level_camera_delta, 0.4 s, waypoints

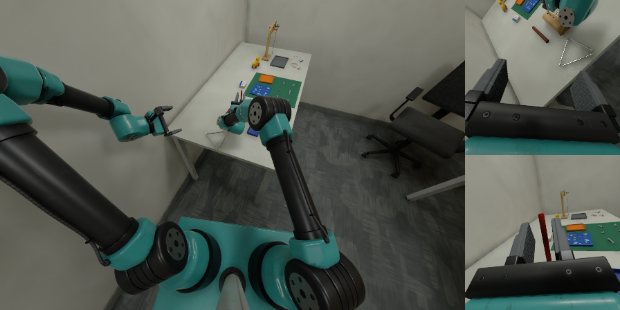R 49 566 787, 15 -39 91, 99 0 -16, 28. L -267 495 518, 65 38 66, 33 64 -69, 94. Camera 748, 0 83 55, 100 0 0

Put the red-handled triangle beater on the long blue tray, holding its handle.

R501501506500500500499 L500500500
